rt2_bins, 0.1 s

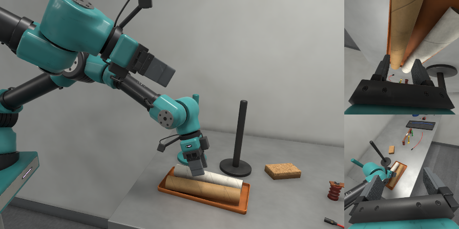R 662 -265 1259, 85 16 -50, 18 -98 0, 94. L 801 -116 936, 28 -27 -92, 37 92 -15, 52. Camera 640 -771 1334, 10 94 -32, 100 -9 3

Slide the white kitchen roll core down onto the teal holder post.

0 128 128 128 128 128 128 0 123 136 130 140 125 125 113
